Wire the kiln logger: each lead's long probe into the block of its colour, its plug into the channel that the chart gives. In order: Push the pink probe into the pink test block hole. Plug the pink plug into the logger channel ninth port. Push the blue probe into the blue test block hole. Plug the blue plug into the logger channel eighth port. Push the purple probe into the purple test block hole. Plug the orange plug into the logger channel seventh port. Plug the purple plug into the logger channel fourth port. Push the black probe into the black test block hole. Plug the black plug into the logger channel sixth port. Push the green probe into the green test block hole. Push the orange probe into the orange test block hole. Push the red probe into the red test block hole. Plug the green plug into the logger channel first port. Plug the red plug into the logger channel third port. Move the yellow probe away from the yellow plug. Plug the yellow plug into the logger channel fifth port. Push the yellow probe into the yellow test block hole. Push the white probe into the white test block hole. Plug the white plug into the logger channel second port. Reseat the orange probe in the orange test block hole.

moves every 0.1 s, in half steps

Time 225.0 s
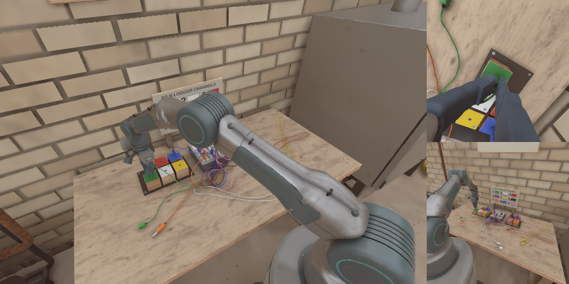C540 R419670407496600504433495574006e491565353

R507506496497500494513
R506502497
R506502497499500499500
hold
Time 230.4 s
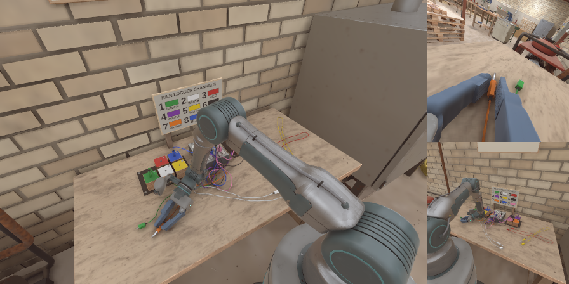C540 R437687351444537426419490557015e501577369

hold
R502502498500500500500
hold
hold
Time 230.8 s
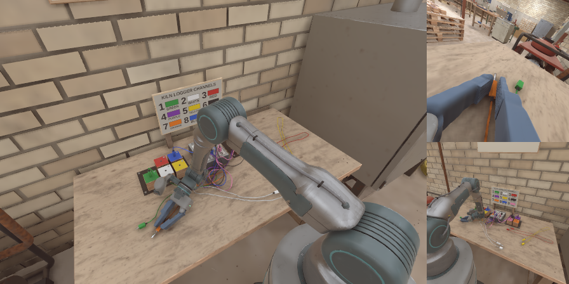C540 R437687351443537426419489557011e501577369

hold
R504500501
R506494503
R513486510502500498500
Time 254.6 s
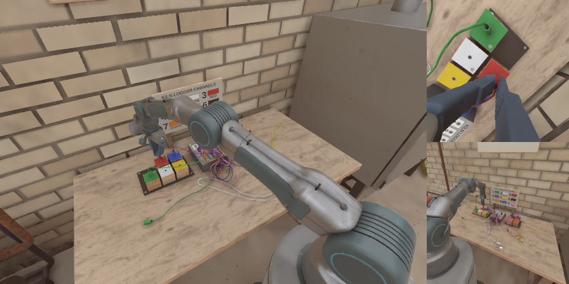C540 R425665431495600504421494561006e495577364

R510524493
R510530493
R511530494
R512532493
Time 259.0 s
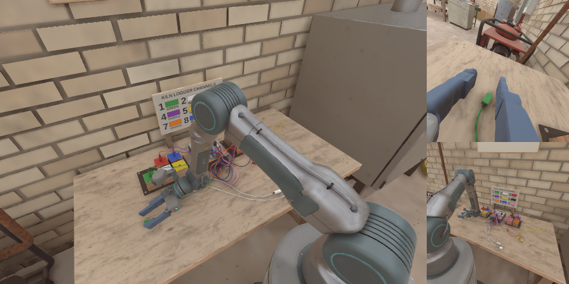C540 R423677357416537460453489588041e499563361

hold
hold
hold
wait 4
R500496500
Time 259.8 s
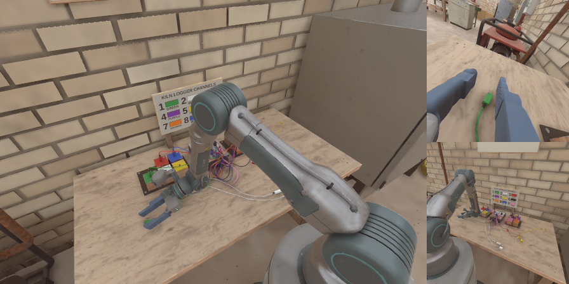C540 R423678357417538460453489587041e499563361

hold
hold
hold
R503502501500504500481
R503508503500510500500
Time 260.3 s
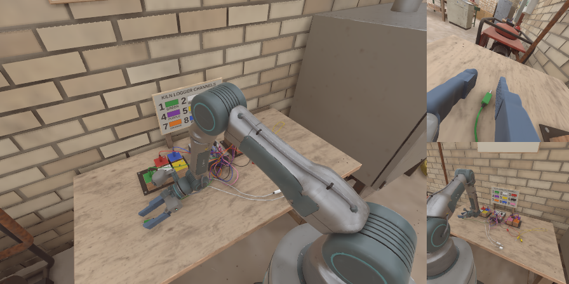C540 R422678358416538460454489588041e499564361

R502518506500514500500
R502528506500518500500
R502534504
R503532501500506500500
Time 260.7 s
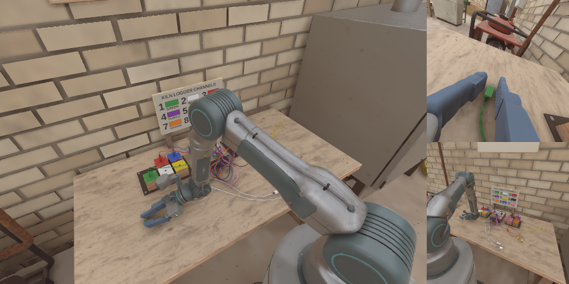C540 R422685359413538469463489592022e497567361

R503522501
R504512498500500500493
R502506499
R502506499
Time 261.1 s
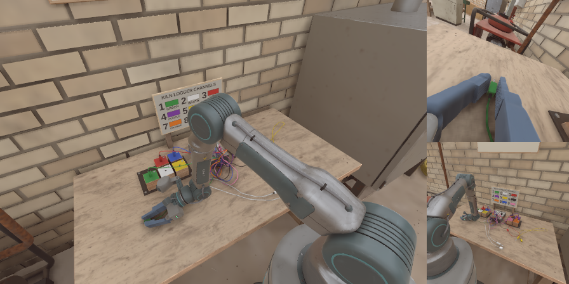C540 R422687359413537469463489592015e496571362

hold
hold
R502504499500500500485
hold
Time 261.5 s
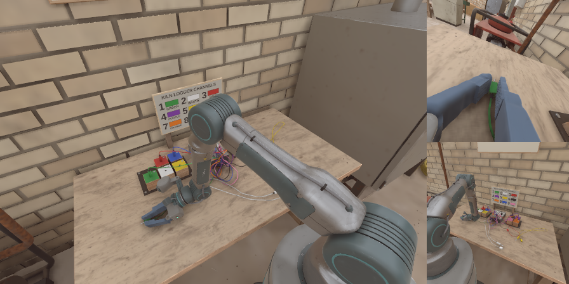C540 R422687359412537469463490592013e496571362

hold
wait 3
R503498501
R503492501
R505482506502500499500
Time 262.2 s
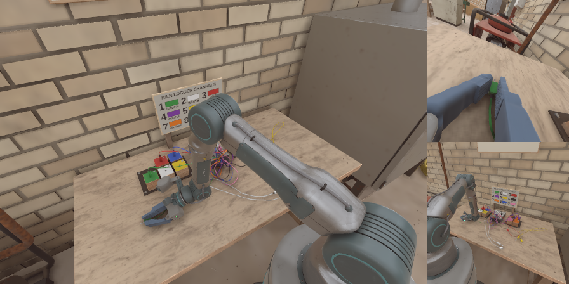C540 R422687359412537469463489592013e496571362

R510468511503498501500
R517456521506494499500
R524450533512488497500
R532448545518480497500
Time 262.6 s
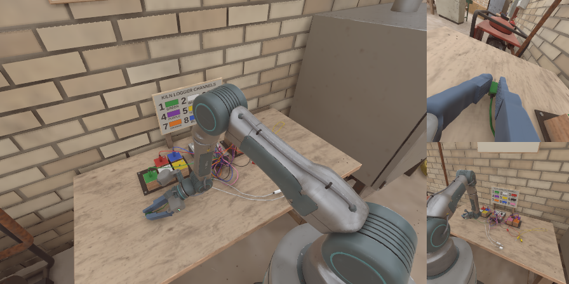C540 R425680363414540468459485590013e501564363

R536448555523474493500
R542450563528472489500
R544450567534474487500
R544454568536474486500
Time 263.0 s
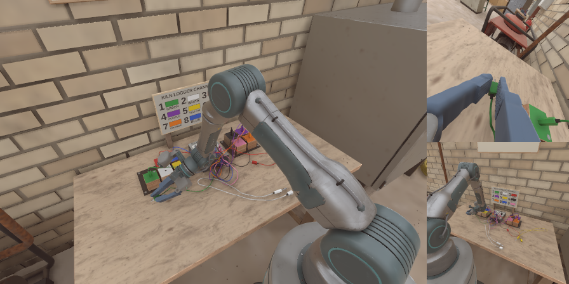C540 R433670376424552461442472577013e511553365

R542458569538474484500
R543464572540474483500
R544466572542476481500
R544468573544476480500
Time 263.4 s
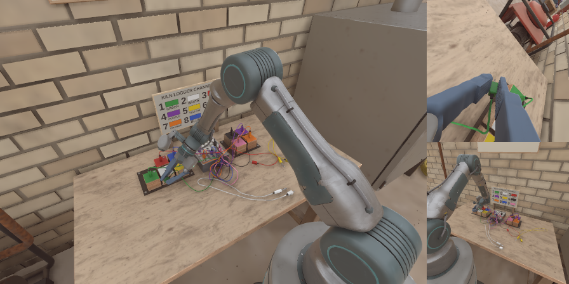C540 R442663391438570466426462555012e518543364

R543468573544476478500
R542470576544478477500
R541472577544480478500
R540474577544480478500
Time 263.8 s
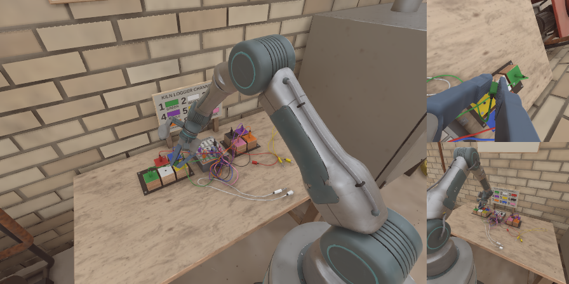C540 R449657405452585479414460533012e522537360

R541476578545480477500
R540476582543480476500
R540480583542482477500
R540484584542482478500
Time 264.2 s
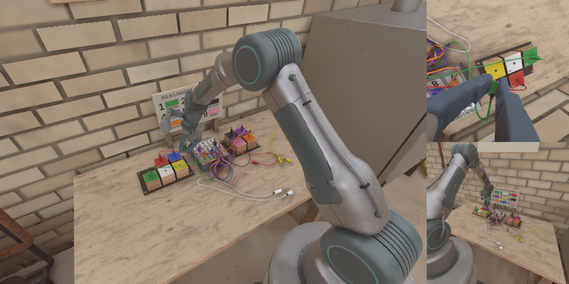C540 R458652424470595504405469506012e523534359

R538486585542480477500
R534490586541480478500
R529498585538482479500
R523510579532484482500
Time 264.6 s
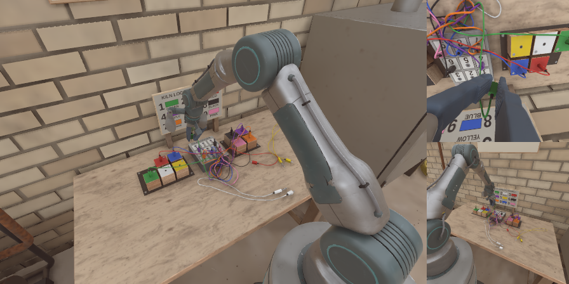C540 R465650440481595524402483488012e523535360

R514518571524488485500
R507524550516494493500
R500524531
R497518514
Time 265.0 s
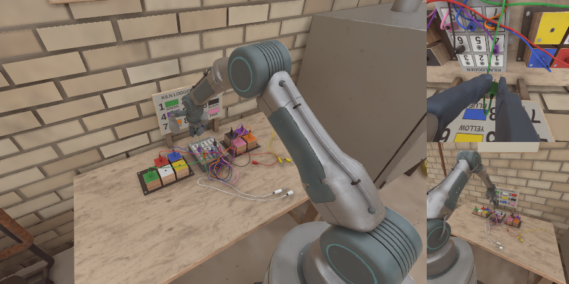C540 R467654454486592537402494479012e521542364

R499510506
hold
hold
R501498496
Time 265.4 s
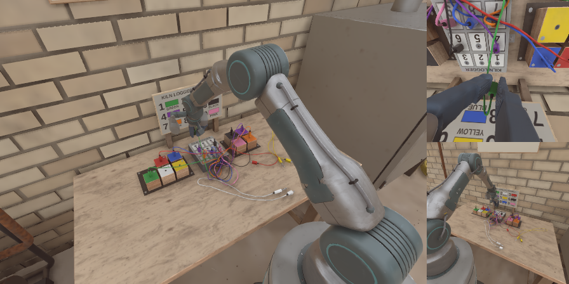C540 R467656455486592537402494479012e520543365

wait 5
R501498496
hold
hold
R500496498
hold
R500498498
R500510498500500498500
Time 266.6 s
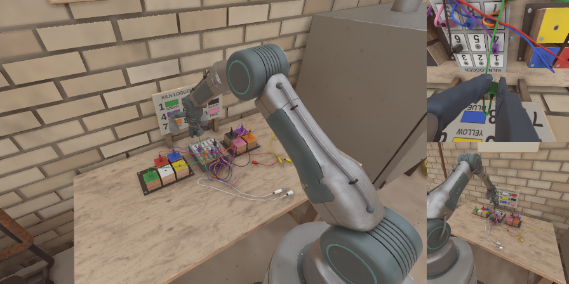C540 R466656455486592537402494479012e520543365

R498522498
R498534498500498498500
R500538498
R503542497
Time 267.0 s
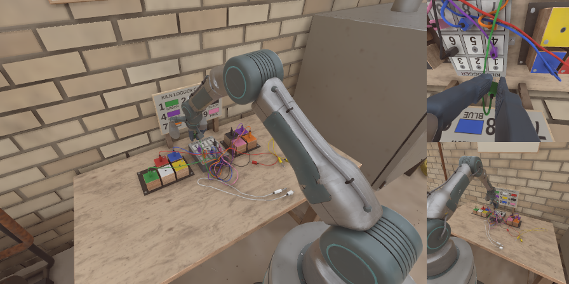C540 R466663455487592537402495478012e518547367

R502538498
R500532498
R500524498
R500516498
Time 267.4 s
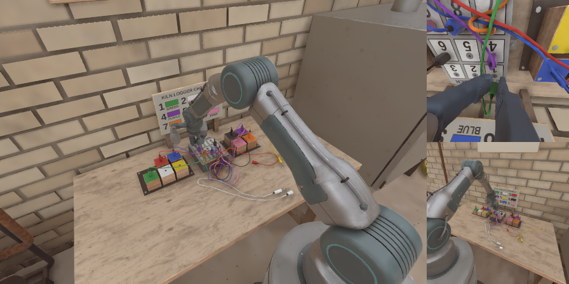C540 R466669455487592537402495478012e517551369

R502514498
R502512498
R502510498
R503508497
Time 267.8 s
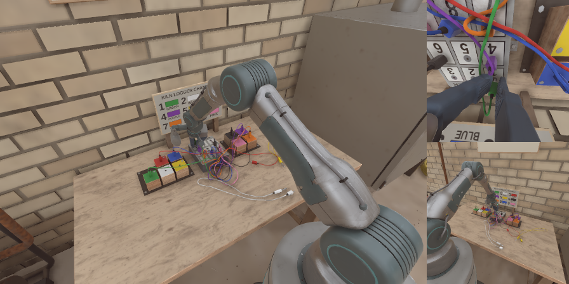C540 R466672455487592538402495478012e516552369

hold
hold
R501502496
R500496498
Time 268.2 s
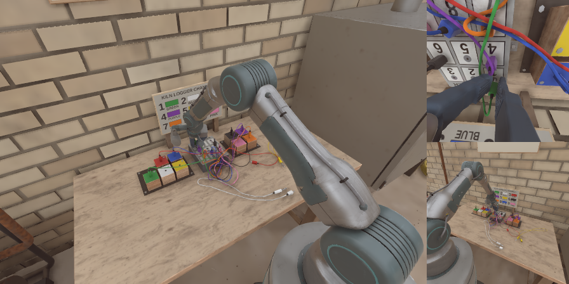C540 R466672455487592538403495478012e516552369

hold
R500496500
hold
hold
R502502498
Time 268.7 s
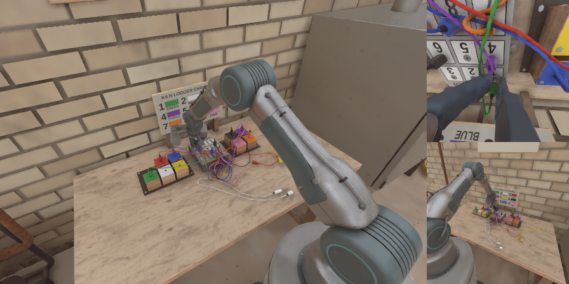C540 R466672455487592537402495478012e516552369

R502508498
hold
hold
R502502498
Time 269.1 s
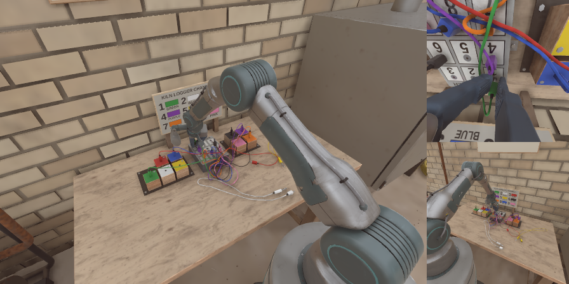C540 R466672455487592538403495478012e516553369

R502496498
R502496500
R500494502
hold
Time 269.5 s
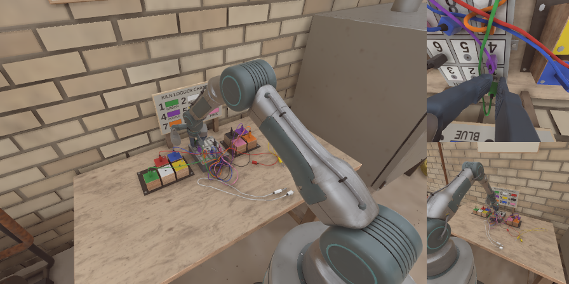C540 R466672456487592537402495478012e516553370

R500496500
R500504498
R502510498
hold
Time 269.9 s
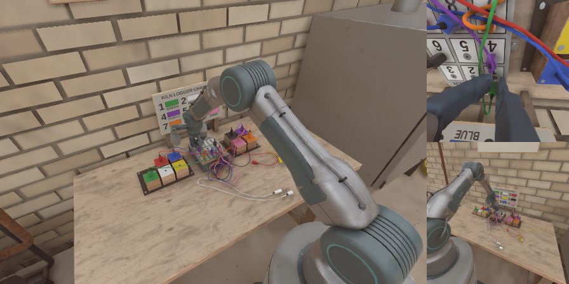C540 R466672456487592538402495478012e516553370

hold
R502502498
R503496497
R504496493
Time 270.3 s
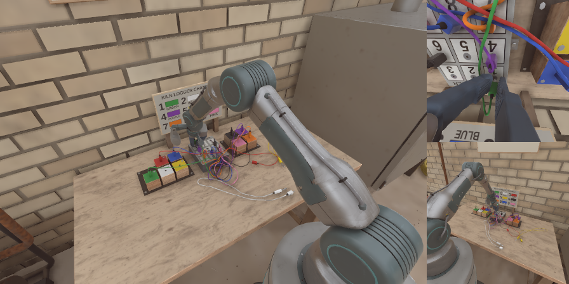C540 R466672456487592537402495478012e516553370

R505496489
R502494490
R501496494
R500504498
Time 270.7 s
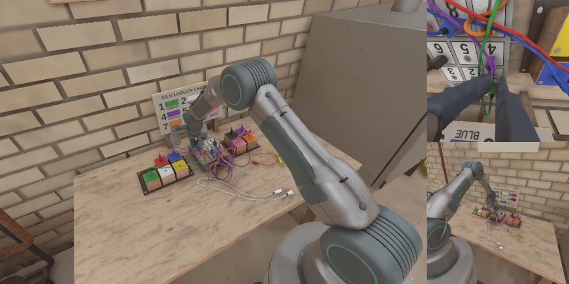C540 R466672455487592537403495478012e516552369

R502510498
R502508498
hold
hold
R502502498
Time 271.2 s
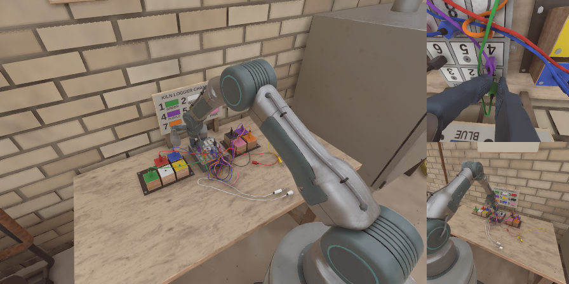C540 R466672455487592538403495478012e516552369

R502496498
R500496500
R496496501
hold
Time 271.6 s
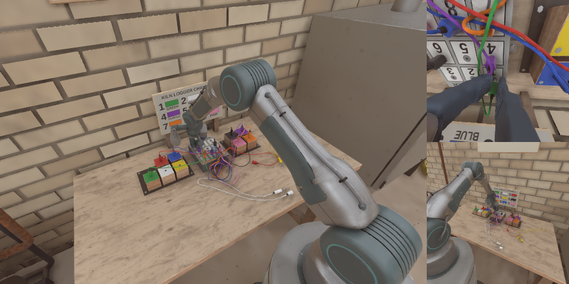C540 R465672455487592537402495478012e516552369

hold
R502502500
R502508500
R502508498
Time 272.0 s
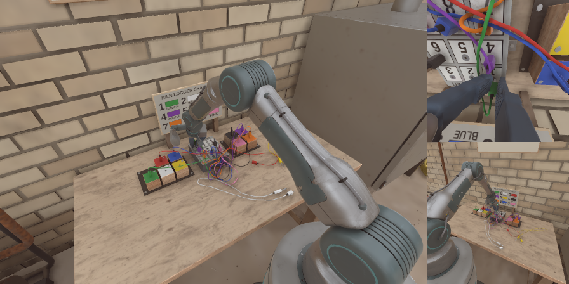C540 R465672455487592538403495478012e516553369

hold
hold
R502502498
R502496498
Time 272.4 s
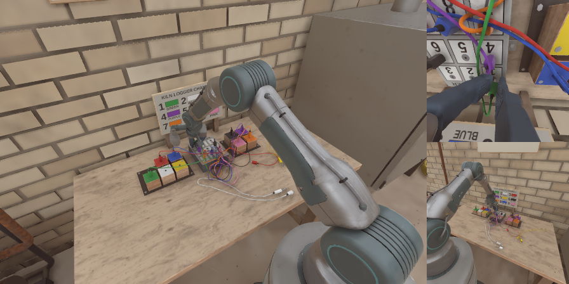C540 R465672455487592538403495478012e516553369

R506496499
R512496501
hold
hold
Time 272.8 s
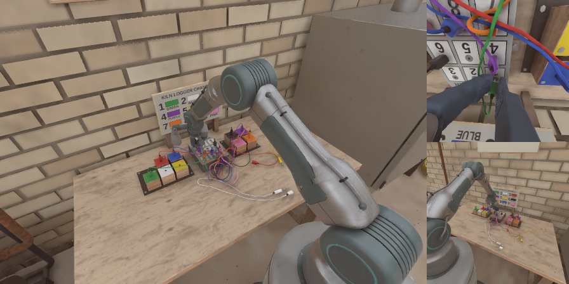C540 R467672455487592537402495478012e517552369

R500502498
R500508498
R500508498
hold
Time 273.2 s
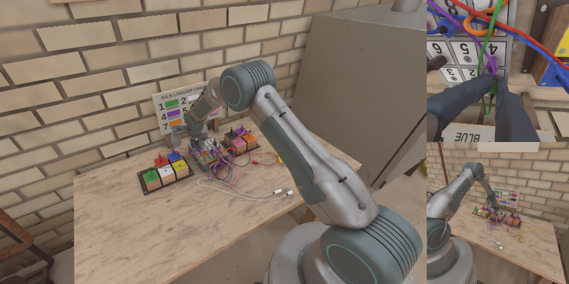C540 R466673455487592538403495478012e517553370

hold
R505504497482500496500
R506506493465500492500
R505510489455498490500
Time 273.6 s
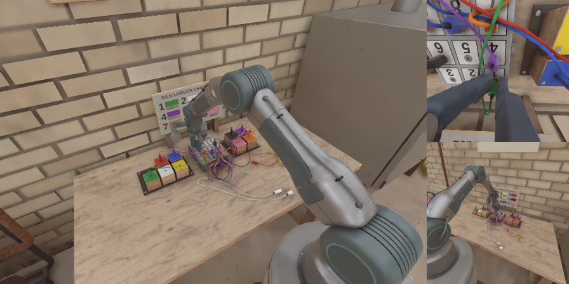C540 R466673456489596527402495479012e517557372

R505514485459498491500
R507520485475498494500
R508528485
R508534485
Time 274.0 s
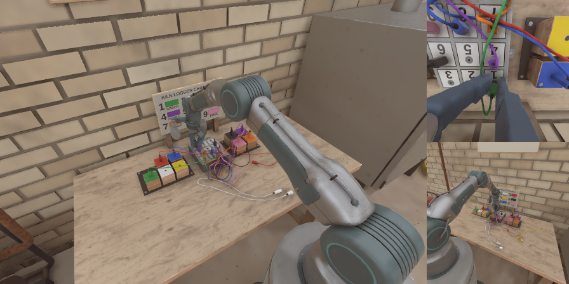C540 R467674455492599511403495478013e516565376

R508538485
R507530489
hold
hold
R504514493
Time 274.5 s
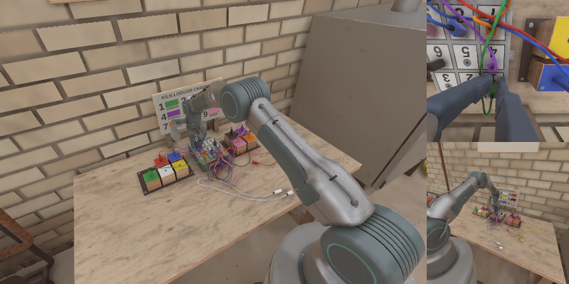C540 R467675454493599511403495478012e516566376

R503504495494500499510
R501502496496500499506
hold
hold
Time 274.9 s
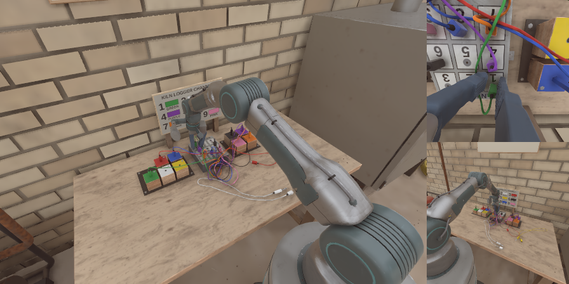C540 R467676454494599509402496478021e516566377

R503500497
R501494496
R501486494
R499464494
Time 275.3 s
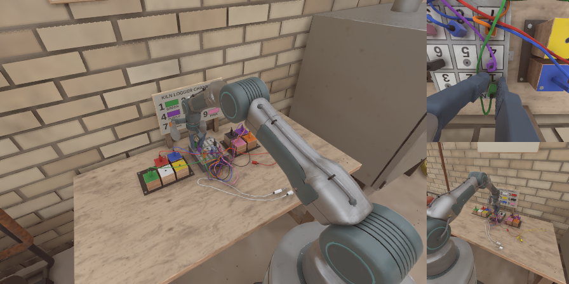C540 R466675454494599509402496478019e516566376

R499444494
R501418494500502502500
R512404493497504503500
R535408490491516512500
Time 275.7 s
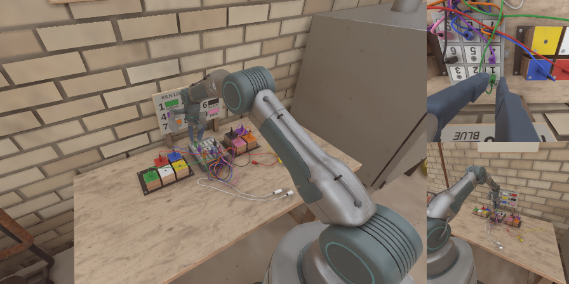C540 R467660453492599508402494480019e519556373

R559430485481528520523
R577456482472538527500
R584478480465540529500
R586496477463542529500
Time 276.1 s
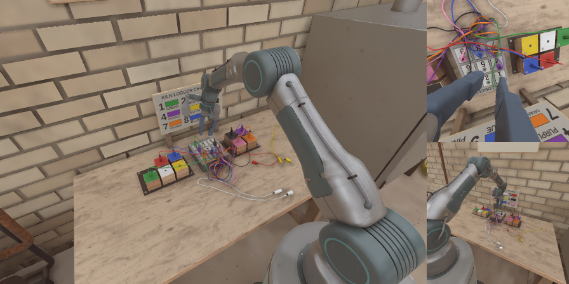C540 R481650450476597495403476506040e532546374

R583506478465542527500
R579512478465542527500
R577516481464542527500
R576520483465542527500
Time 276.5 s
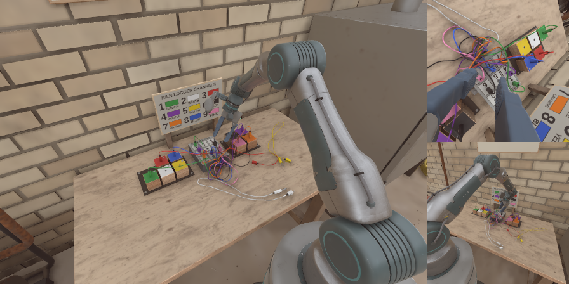C540 R495652446456589484414464537042e547545378

R574522483467542529500
R572524482468544529500
R570526483471544528500
R567528484472544527500
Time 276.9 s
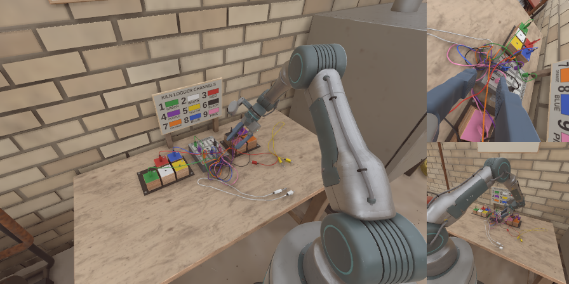C540 R512658443432571483443462573042e561548383

R568530487470544528500
R567532488471546527500
R568534491473546526500
R565534490474546526500
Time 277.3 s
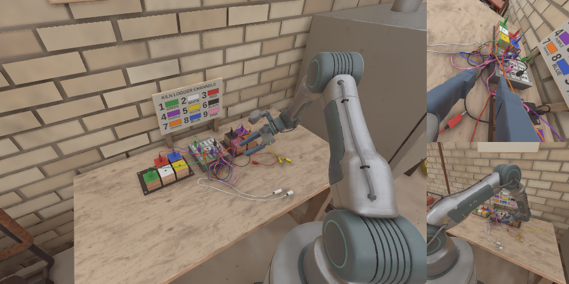C540 R527665441415553496477471593042e576554386

R560536492476544525500
R552534491479540522500
R543532493484534518500
R532532492487524513500
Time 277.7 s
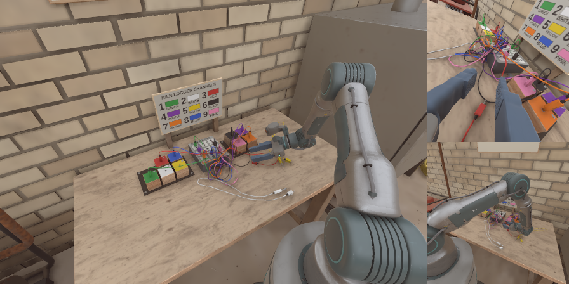C540 R538672440409540514509485598042e587562388

R524528494492514506500
R514520495496506502500
R507510497
hold
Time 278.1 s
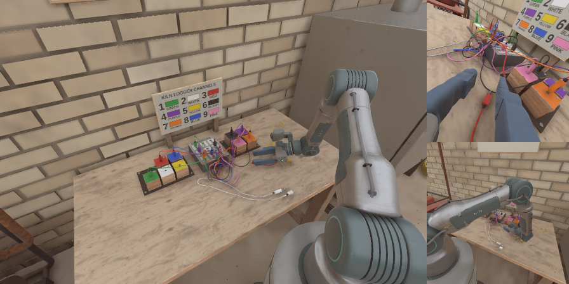C540 R542677439409537519516489598042e591566389

hold
hold
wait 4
R498498496
hold
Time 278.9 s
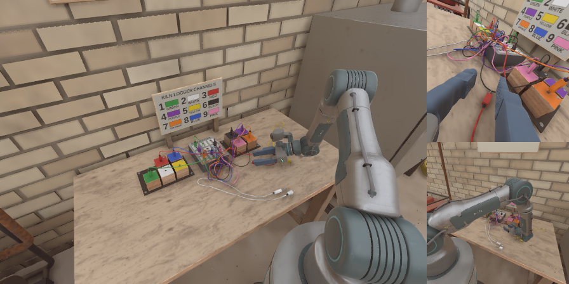C540 R542677439409537519516489598042e591566389

hold
hold
R499498497500504500479
R501502498500508500500
R503506499500516500500
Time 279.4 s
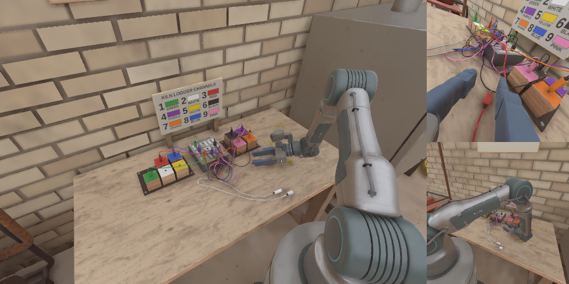C540 R541678439410537521518489598041e591566389

R506512501500520500500
R507520499500520500500
R504526500502518501500
R503530499502512501500
